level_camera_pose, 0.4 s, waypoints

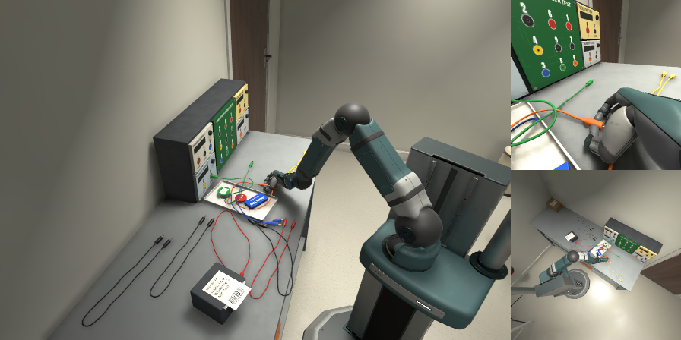R 36 860 1078, -69 72 7, 10 0 99, 2, tips 18 35 105, 18 57 107, 7 45 64. Base. Camera 857, 0 58 81, 100 0 0
R509715520431572507510500599002t500500500i500500500m500500500 B500500500

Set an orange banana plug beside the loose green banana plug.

R510710522437577506506498600000t501505498i501495497m500500499
